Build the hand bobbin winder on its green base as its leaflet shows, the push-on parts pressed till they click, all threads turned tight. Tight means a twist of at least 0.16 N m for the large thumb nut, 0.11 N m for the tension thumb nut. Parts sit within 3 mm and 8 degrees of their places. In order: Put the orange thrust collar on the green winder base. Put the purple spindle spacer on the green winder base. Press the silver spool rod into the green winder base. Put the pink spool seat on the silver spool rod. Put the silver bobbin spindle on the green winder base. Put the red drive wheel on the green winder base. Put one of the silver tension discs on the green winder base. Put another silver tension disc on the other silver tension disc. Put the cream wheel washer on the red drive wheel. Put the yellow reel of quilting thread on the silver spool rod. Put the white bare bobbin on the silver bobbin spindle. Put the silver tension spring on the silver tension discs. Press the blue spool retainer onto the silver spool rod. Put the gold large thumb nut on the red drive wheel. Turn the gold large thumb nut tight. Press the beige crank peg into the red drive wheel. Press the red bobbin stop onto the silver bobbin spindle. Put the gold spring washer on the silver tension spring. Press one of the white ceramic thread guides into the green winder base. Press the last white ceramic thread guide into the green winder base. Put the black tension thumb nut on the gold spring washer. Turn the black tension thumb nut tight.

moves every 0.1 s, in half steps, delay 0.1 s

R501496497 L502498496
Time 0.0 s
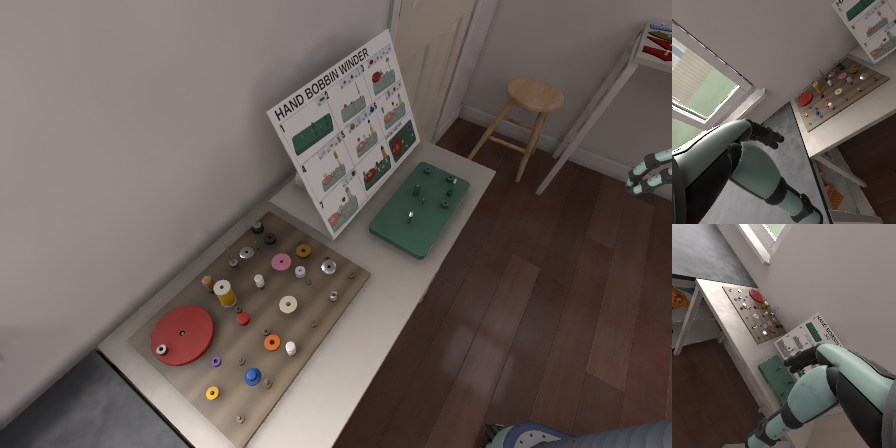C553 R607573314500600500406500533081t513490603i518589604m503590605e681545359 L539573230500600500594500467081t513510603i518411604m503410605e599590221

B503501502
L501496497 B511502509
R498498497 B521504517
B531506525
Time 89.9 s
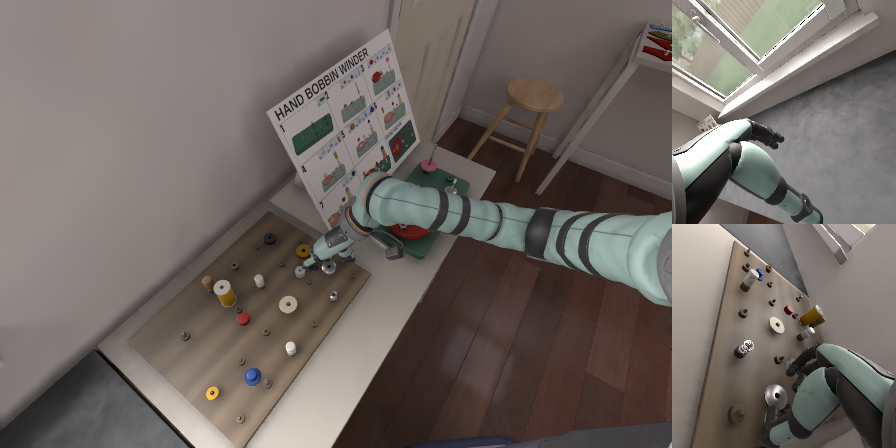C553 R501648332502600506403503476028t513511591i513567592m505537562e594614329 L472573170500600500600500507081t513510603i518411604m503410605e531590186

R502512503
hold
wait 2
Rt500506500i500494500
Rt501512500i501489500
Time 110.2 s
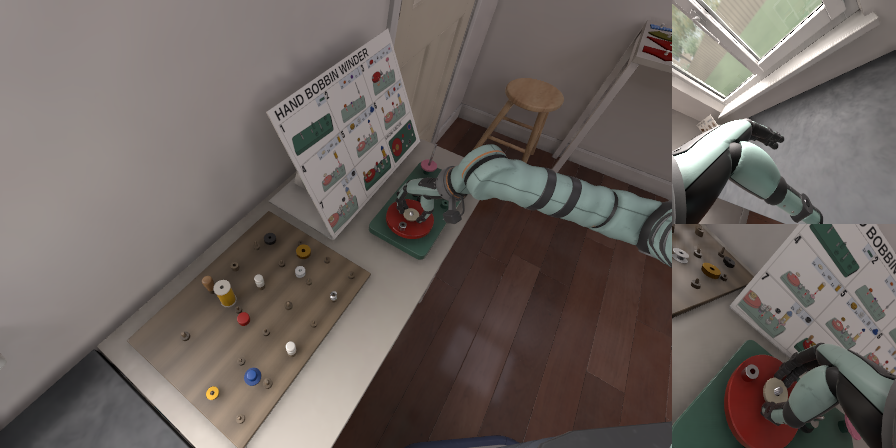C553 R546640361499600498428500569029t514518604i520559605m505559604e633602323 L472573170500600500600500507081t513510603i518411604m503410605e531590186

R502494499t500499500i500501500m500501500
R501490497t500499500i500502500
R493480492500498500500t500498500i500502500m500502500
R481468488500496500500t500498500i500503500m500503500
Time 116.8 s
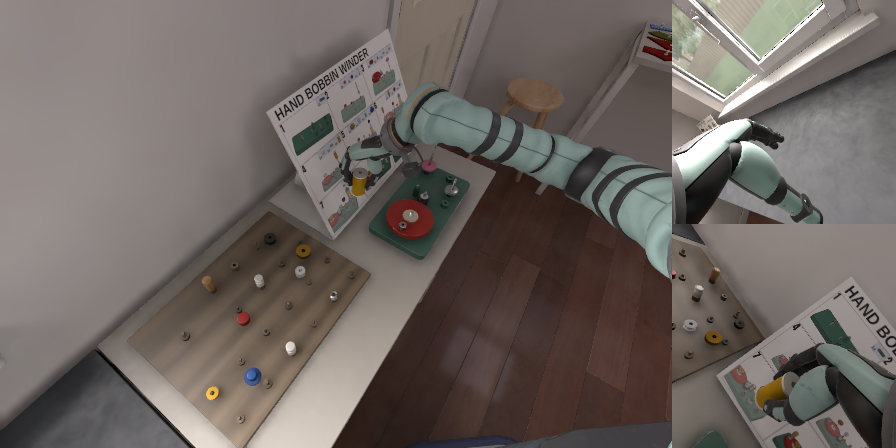C553 R518619366499600500409500541022t513522604i519556605m506556605e608593343 L472573170500600500600500507081t513510603i518411604m503410605e531590186

R588488564500518500500
R587488563500518500500e545496481
R585488562501516497500e537496483
R585488562501514497500
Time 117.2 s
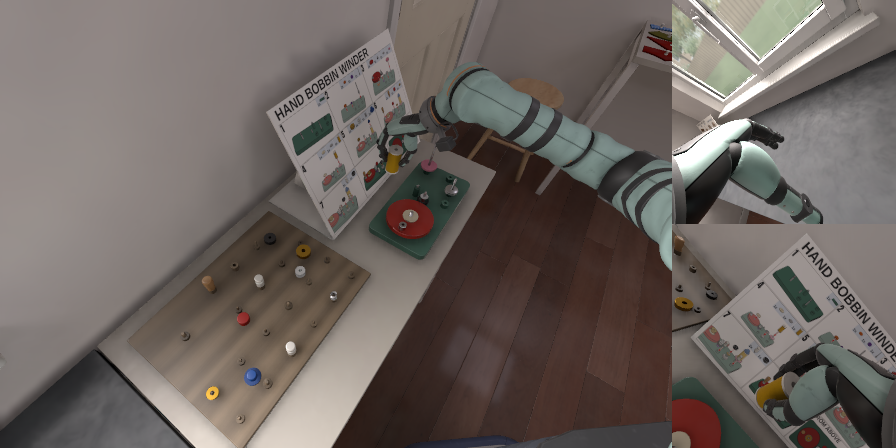C553 R536617380499600500415499553022t513522604i519556605m506556605e621591340 L472573170500600500600500507081t513510603i518411604m503410605e531590186

R584488560502514499500
R580490558502514499500
R575492554502512499500
R563496544500510500500
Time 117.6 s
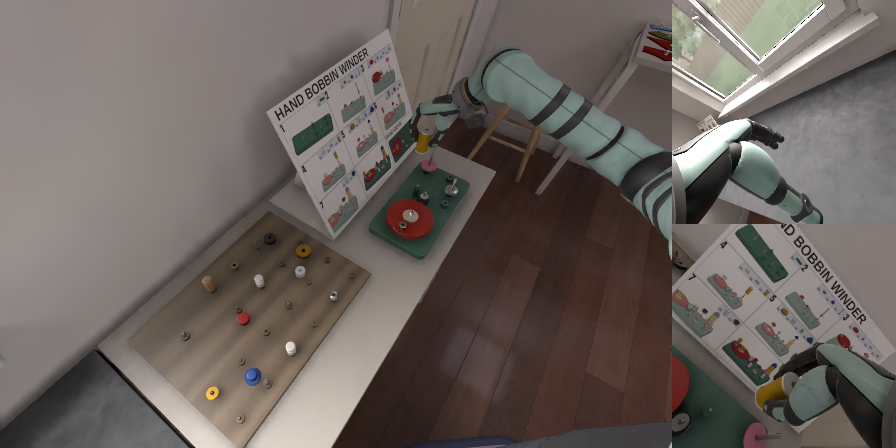C553 R554615395500600500421500561022t513522604i519556605m506556605e628589337 L472573170500600500600500507081t513510603i518411604m503410605e531590186

R549500532500508500500
R530500520
R513500506502502499500
R504498500t499507499i500498500m500496499e495510499
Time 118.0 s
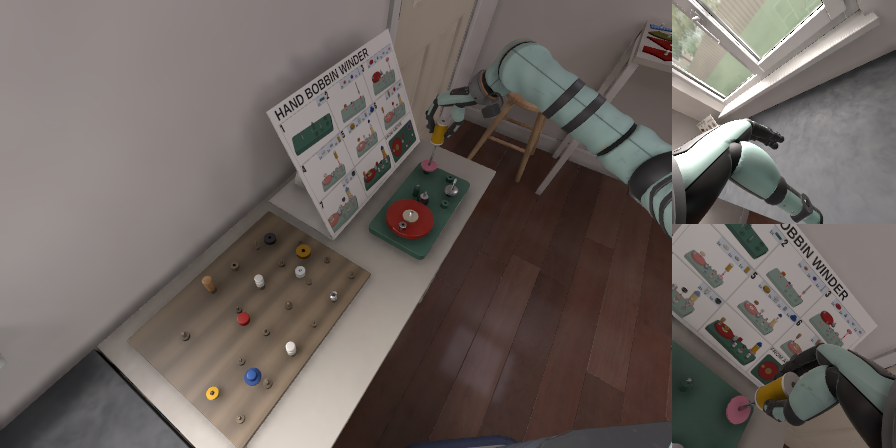C553 R562616401500600500424500565022t513522604i519556605m506556605e630588336 L472573170500600500600500507081t513510603i518411604m503410605e531590186

Rt499505499i501499500e496506500
hold
hold
R502500499
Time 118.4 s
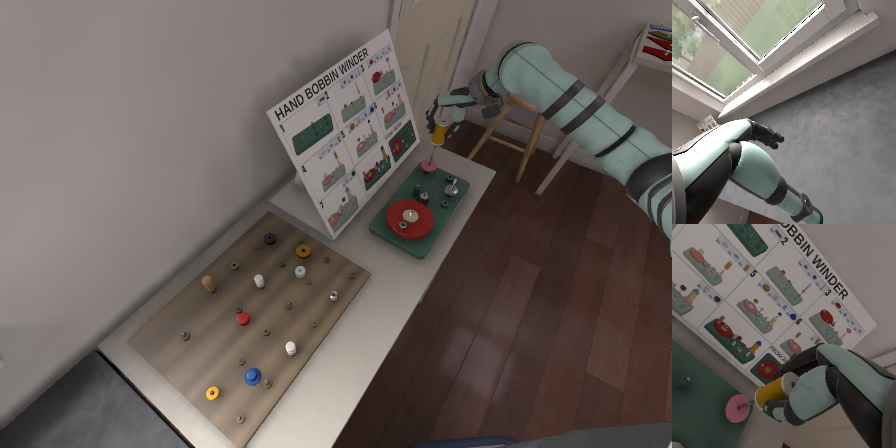C553 R563616401500600500424500565022t512522604i521556605m506557605e630589336 L472573170500600500600500507081t513510603i518411604m503410605e531590186

R502504499
R502506496
R502504496
R502504499
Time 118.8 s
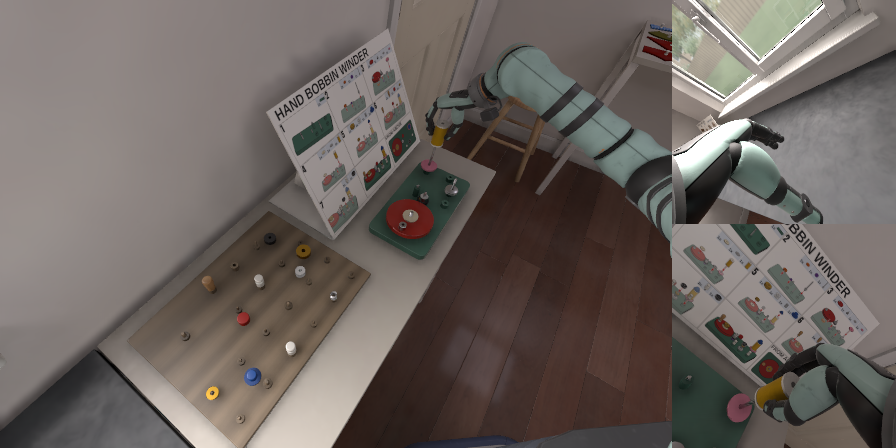C553 R563617401500600500424500565022t512522604i521556605m506557605e630590335 L472573170500600500600500507081t513510603i518411604m503410605e531590186

R502504499
hold
hold
hold
R503506498
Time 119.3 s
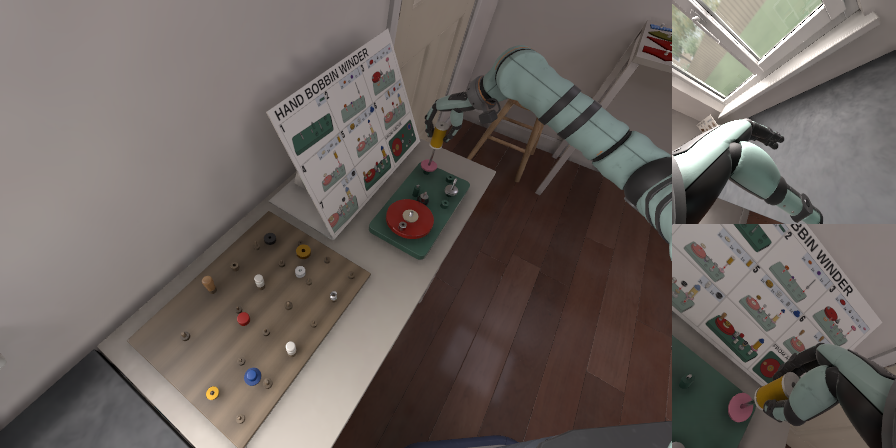C553 R562619401500600500424500565022t512522604i521556605m506557605e630590335 L472573170500600500600500507081t513510603i518411604m503410605e531590186

R503518498
R501524497
R501524497
R502526499
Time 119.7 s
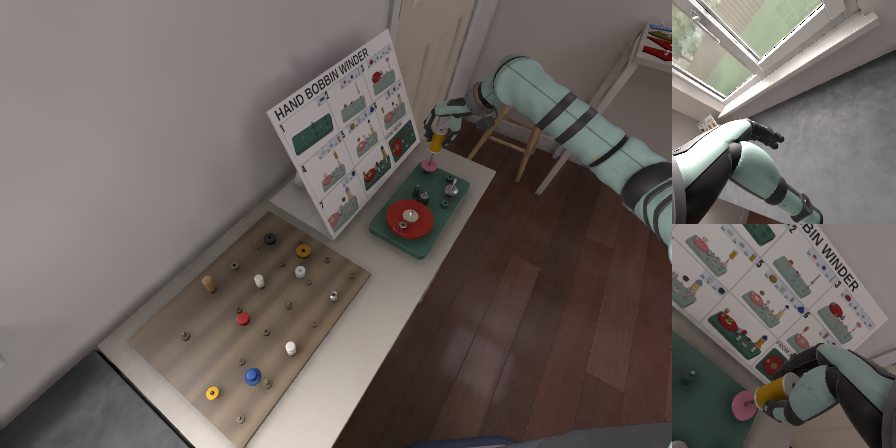C553 R563623401500600500424500565022t512522604i521556605m506557605e629593334 L472573170500600500600500507081t513510603i518411604m503410605e531590186

R502526499t501506499i499499499m499496499
R503526498
R503524498
R502524499
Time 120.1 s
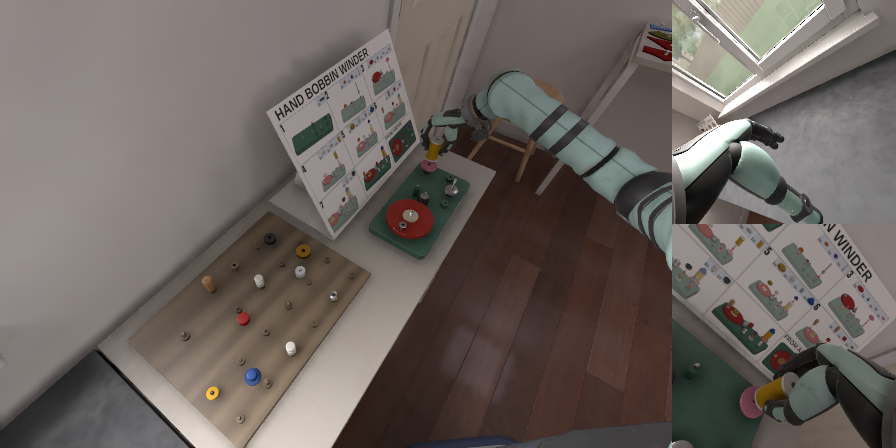C553 R563629401500600500424500565022t513522604i520556605m505557606e628596332 L472573170500600500600500507081t513510603i518411604m503410605e531590186

R502520499
R501510497e493512495
Re494508497
hold
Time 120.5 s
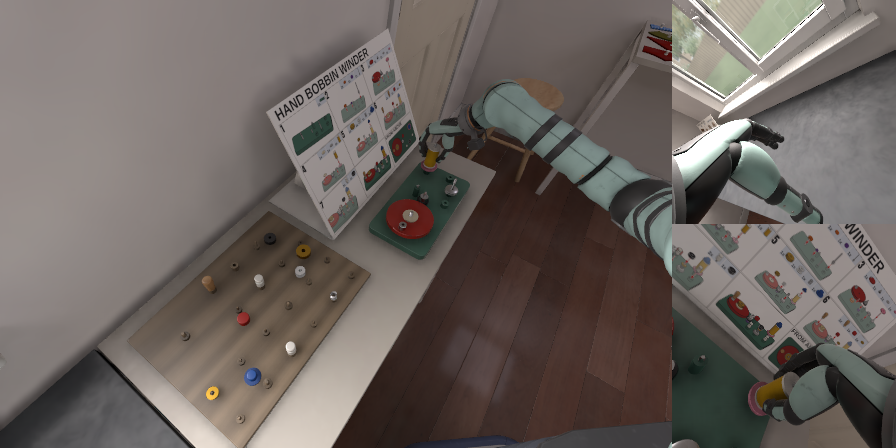C553 R562634401500600500424500565022t513522604i520557605m505556606e627599331 L472573170500600500600500507081t513510603i518411604m503410605e531590186

Rt499507499i500498500m500496499
Rt500505499m500497499
R502496499t500502500i500499500m500499500
Rt500499500i500501500m500501500
R502494499t500498500i500502500m500501500
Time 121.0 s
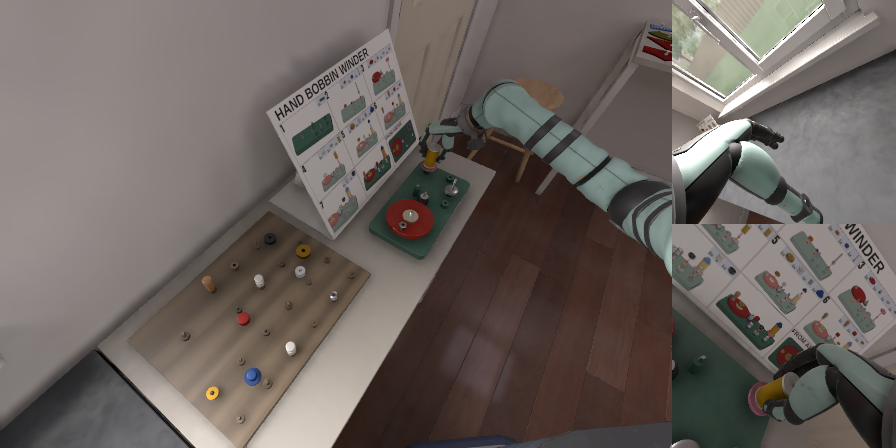C553 R562634401500600500424500565023t513521605i520557605m505557606e627599331 L472573170500600500600500507081t513510603i518411604m503410605e531590186

R501492497t500498500i500502500m500502500
R490490487500496500500t500498500i500503500m500503500
R475488473500492500500t500495500i500505500m500506500
R452488454500488500500i500504500
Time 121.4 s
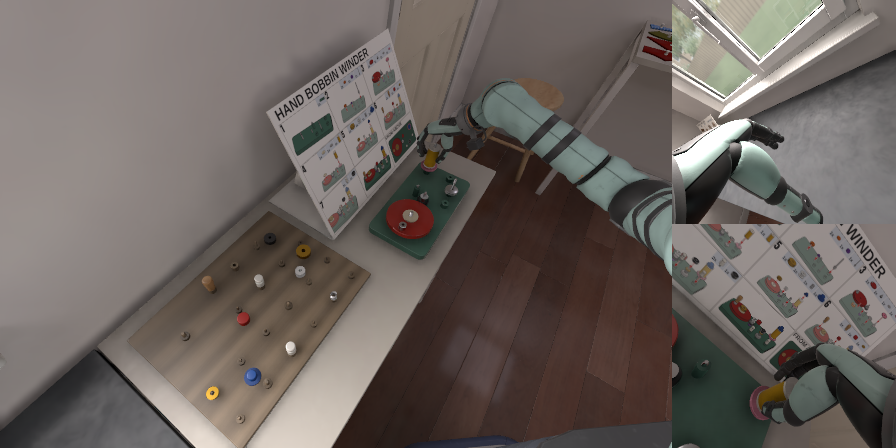C553 R561633400500600500423500563028t513519605i520560605m505560606e627598331 L472573170500600500600500507081t513510603i518411604m503410605e531590186

R436492438500482500500
R429494433500480500500i500501500
R425496430498478501500e476518502
R427500429498478501500
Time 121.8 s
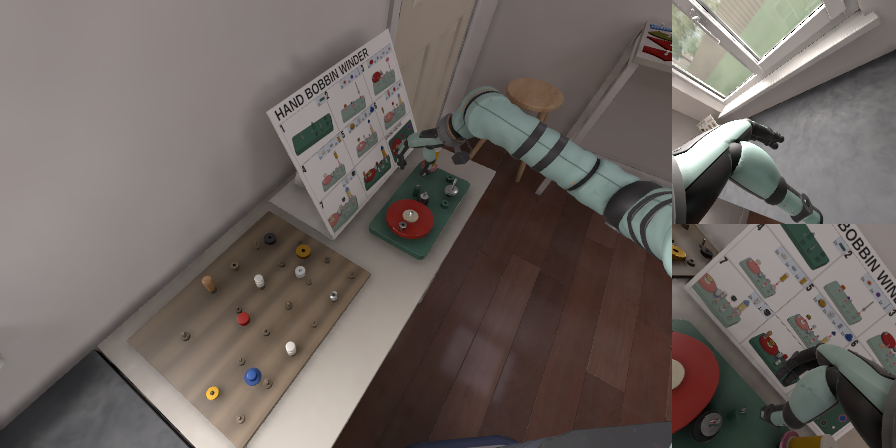C553 R546632386501600501415500553036t513515605i520563605m505564606e625599332 L472573170500600500600500507081t513510603i518411604m503410605e531590186

R427500429499480503500
R427498429499480503500
R427500429498478501500
R426500432500478500500
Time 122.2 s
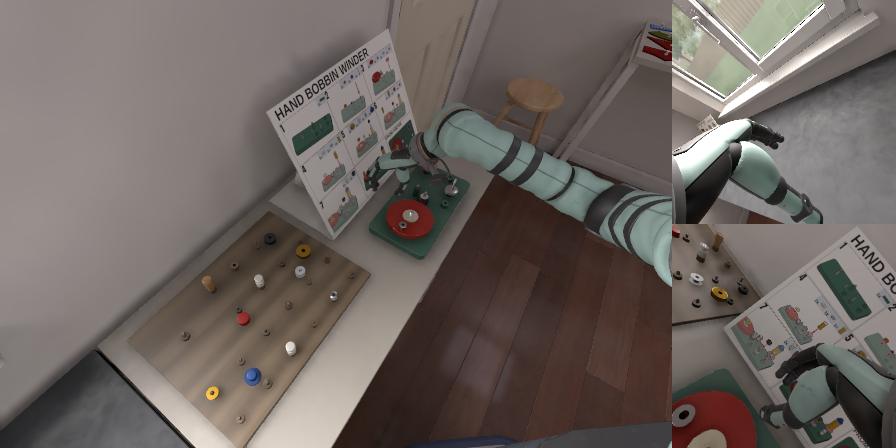C553 R530632370500600500408500538036t513515605i520563605m505564606e618603333 L472573170500600500600500507081t513510603i518411604m503410605e531590186

R426500432500480500500e448516510
R428502431498480501500e446518506
R431502434498480501500e446514506
R432502435498480501500e443512505
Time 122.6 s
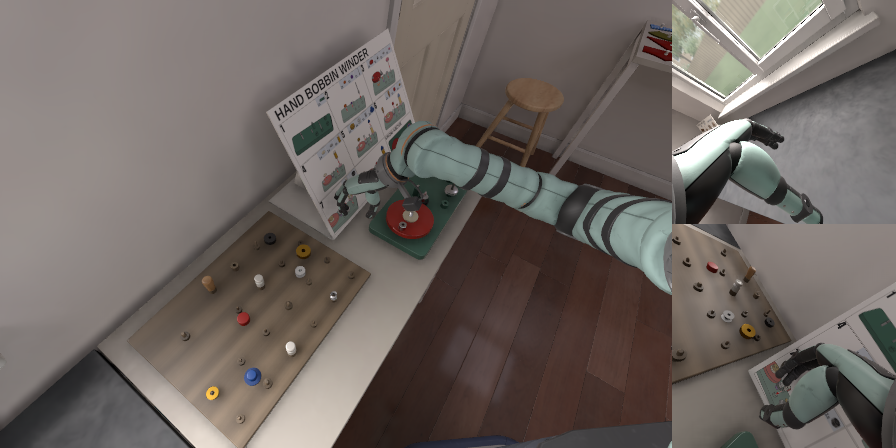C553 R513634355501600500403500523036t513515605i520563605m505564606e607606335 L472573170500600500600500507081t513510603i518411604m503410605e531590186

R433504437501480502500e441514502
R436506438501482502500e441514497
R440506440498482501500e441512495
R442508444498482501500e441512490
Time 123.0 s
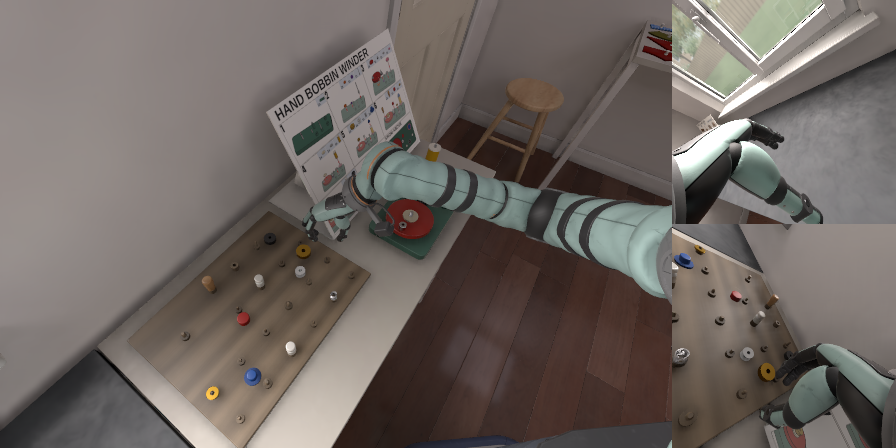C553 R499636341500600501400500509036t513515605i520563605m505564606e594609335 L472573170500600500600500507081t513510603i518411604m503410605e531590186

R447512448498484501500
R460516459499488503500
R475516473501492502500
R489508485
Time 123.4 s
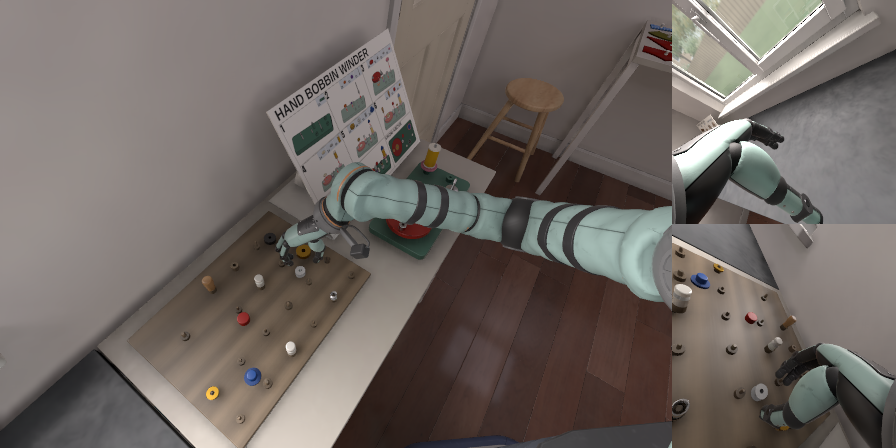C553 R488640330500600500400500498036t513515605i520563605m505564606e583611332 L472574170500600500600500507081t513510603i518411604m503410605e531590186

hold
R502496499
hold
R502500499t500504499i500498500m500496499
R502514499i500499500m500498499
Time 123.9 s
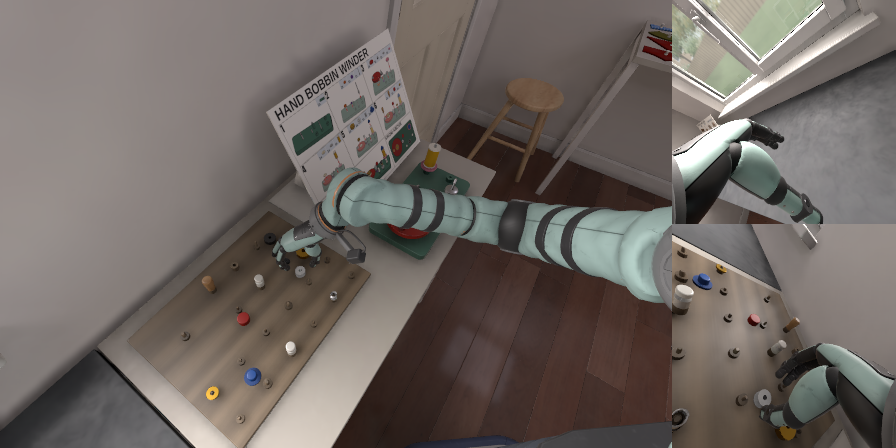C553 R487641329500600500400500497036t513515605i520563605m505564606e582612332 L472573170500600500600500507081t513510603i518411604m503410605e531590186

R502526499t500507499i500497500m500496499
R502528499t500499500i500499500m501500500
R502526499t500503500i500498500m500498500
R503514498t500499500
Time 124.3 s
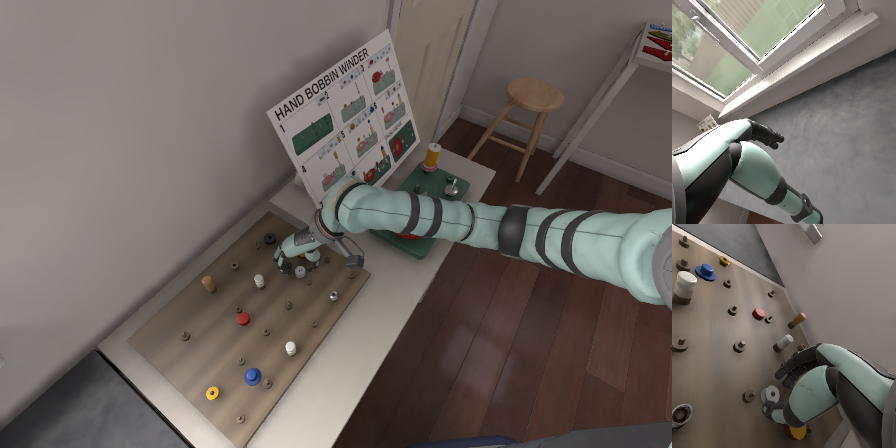C553 R487646330500600500400500497028t513520604i520561605m505561605e582614330 L472573170500600500600500507081t513510603i518411604m503410605e531590186

Rt500502500m500499500
Rt500507499i499496499m500497499
Rt501512498i499493499m500494499
Rt500508498i500495499m500496499
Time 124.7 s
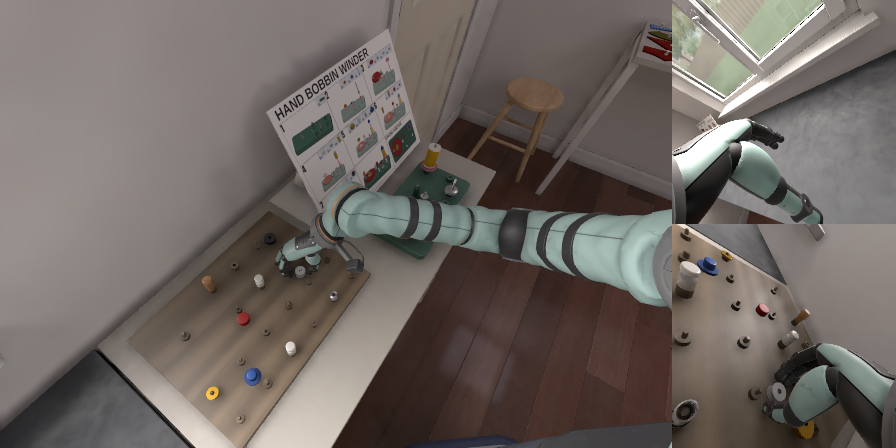C553 R487648330500600500400500497025t513522604i520559605m505559605e583614329 L472573170500600500600500507081t513510603i518411604m503410605e531590186

Rt500501500i500499500m500499500
Rt499500500i500499500m500499500
hold
Rt500501500m500498500
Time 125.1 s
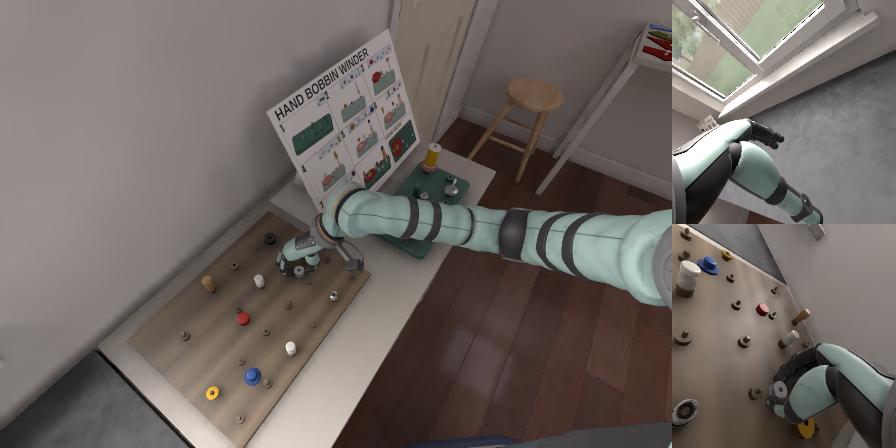C553 R487648330500600500400500497016t513527603i520555604m505556604e583614329 L472573170500600500600500507081t513510603i518411604m503410605e531590186

Rt500502500i500499500
Rm500498500
Ri500498500
R502494499
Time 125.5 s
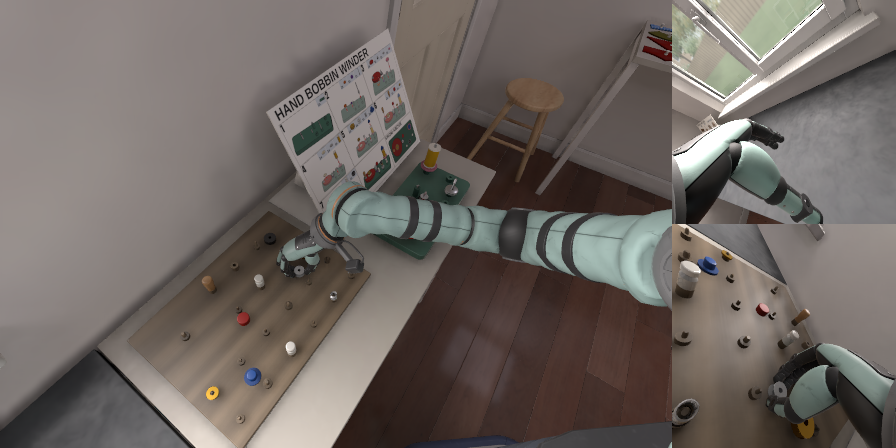C553 R487648330500600500400500497015t513527603i520554604m505555605e583614329 L472573170500600500600500507081t513510603i518411604m503410605e531590186

R506480503500502500500t501503499m500498499
R517464509500504500500
R544460523500508500500
R568462537500512500500m500498500e559486514
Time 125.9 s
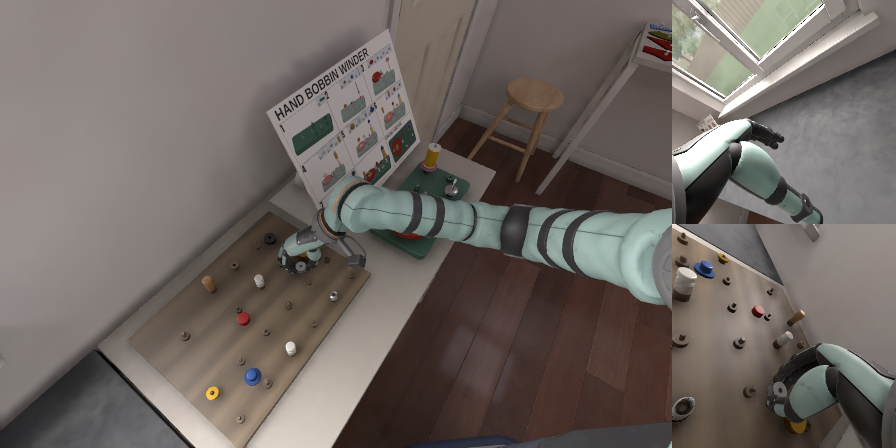C553 R489645331500600500400500499014t514527603i520554605m505555604e584613331 L472573170500600500600500507081t513510603i518411604m503410605e531590186

R581470548500516500500e570488508
R586480552500518500500t500503500e575486505
R587484551500516500500e576482500
R585484550500516500500e573482495
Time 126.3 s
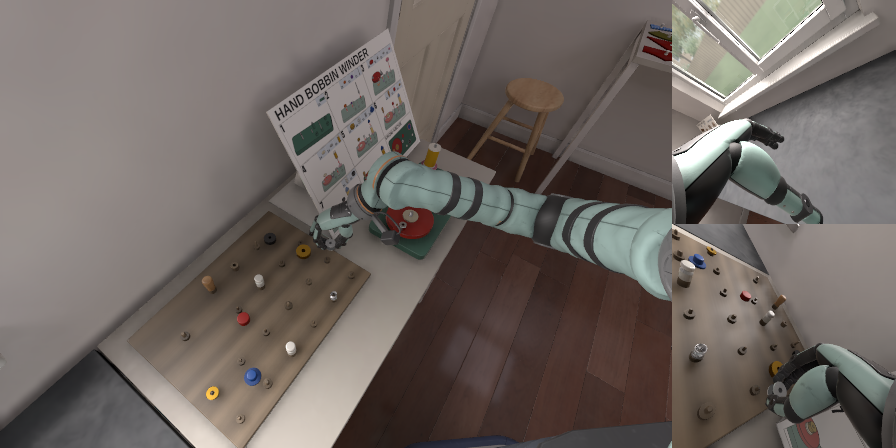C553 R505639341499600500401499510014t514527603i520554605m505555605e600610333 L472573170500600500600500507081t513510603i518411604m503410605e531590186

R586484552499518498500t500504499i500498500m500497499e569480492
R587486551499518498500e567480489
R587484551502518499500e565480485
R587486551502518499500m500497499e559480482
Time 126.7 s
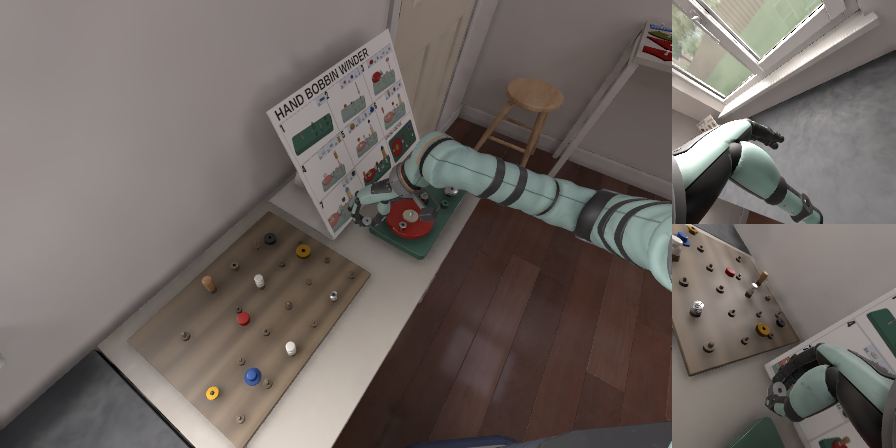C553 R523636354499600499403500523014t514527604i520553605m505554605e616605332 L472573170500600500600500507081t513510603i518411604m503410605e531590186

R585486550500516500500t500505499e553480481
R585486550500516500500e549480481
R581488548501516497500e543482482
R574490545501516497500
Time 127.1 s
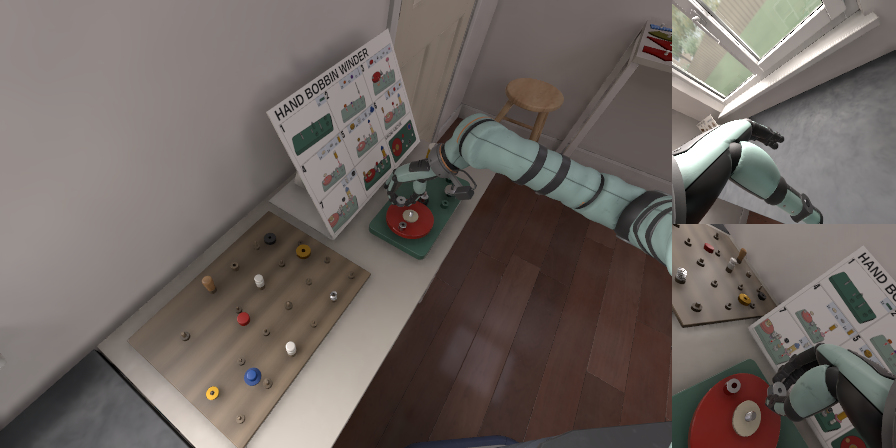C553 R542633366499600500407499536014t514528604i520553605m505554605e629601328 L472573170500600500600500507081t513510603i518411604m503410605e531590186

R557496534500512500500
R540502521500508500500
R522502510
R506498503502502499500
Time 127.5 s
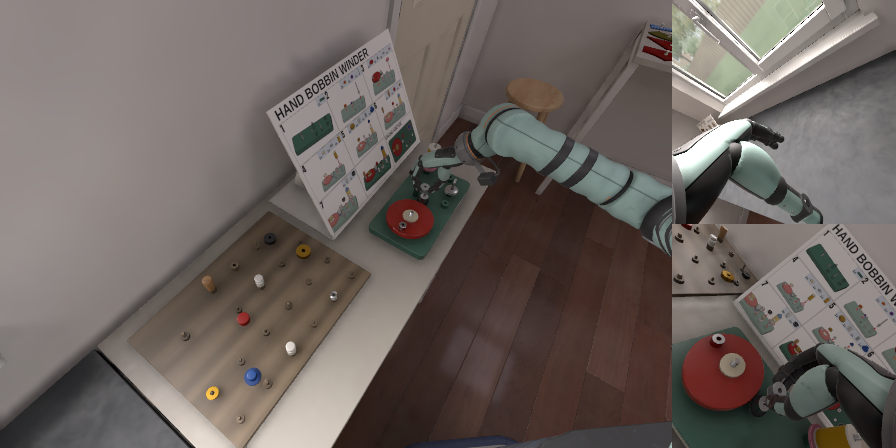C553 R555633374500600499410500544014t514528604i520553605m505554605e636598324 L472573170500600500600500507081t513510603i518411604m503410605e531590186

hold
hold
R501498497
R501502495502500499500
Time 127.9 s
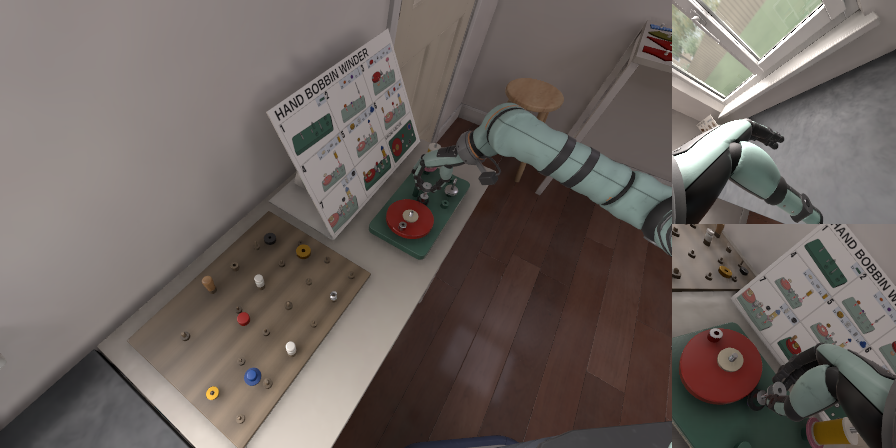C553 R555633375500600500411500545014t514528604i520553605m505554605e636598324 L472573170500600500600500507081t513510603i518411604m503410605e531590186

R502502496
R502502496501500497500
R501504497
R502504499
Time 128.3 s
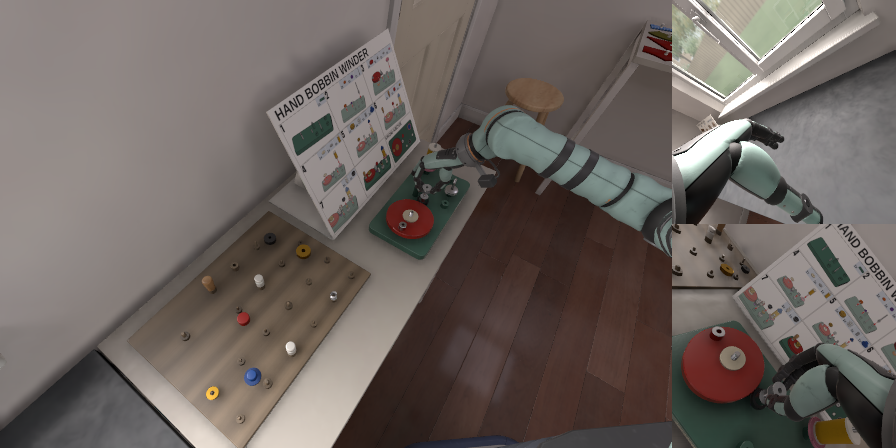C553 R555634374502600501411501545014t514528604i520553605m505554605e636599324 L472573170500600500600500507081t513510603i518411604m503410605e531590186

R502502499
hold
hold
hold
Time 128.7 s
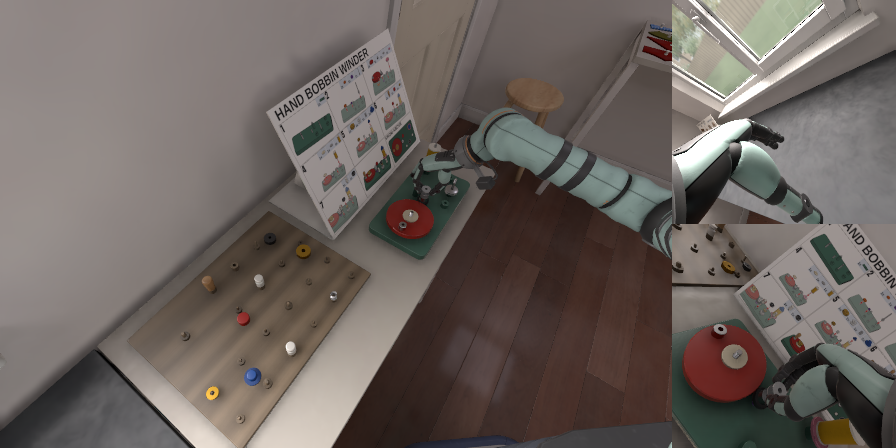C553 R555635374502600501411501545014t514528604i520553605m505554605e636599324 L472573170500600500600500507081t513510603i518411604m503410605e531590186

R502502496
R502510496
R502512499
R502508499
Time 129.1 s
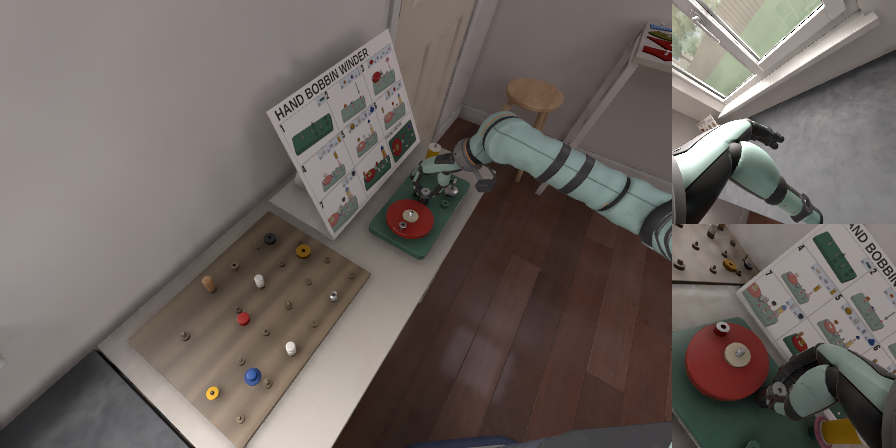C553 R555637374502600501411501545014t514528604i520553605m505554605e635600323 L472573170500600500600500507081t513510603i518411604m503410605e531590186

R502504499
hold
hold
R502496499t500504499
R502494499t500501500i500499500m500499500
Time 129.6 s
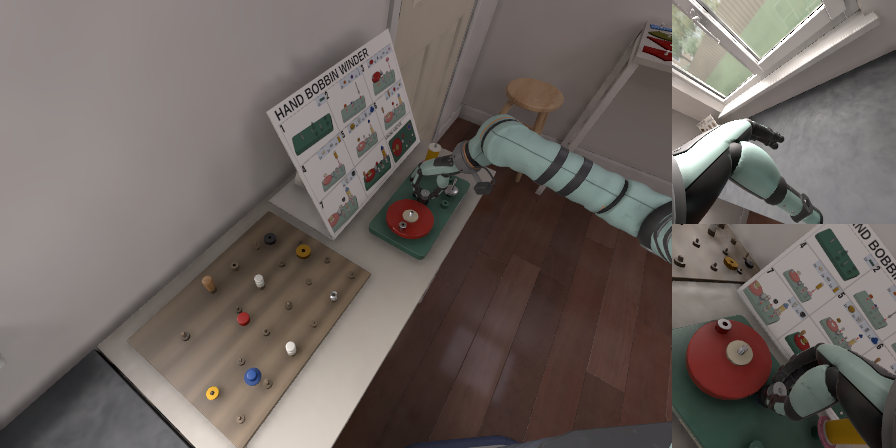C553 R555638374502600501411501545014t514528604i520553605m505554605e635601323 L472573170500600500600500507081t513510603i518411604m503410605e531590186

R502494499t500499500i500501500m500501500
R500492496t500499500i500502500m500501500
R488482484t500498500i500502500m500502500
R475472468t500498500i500503500m500503500
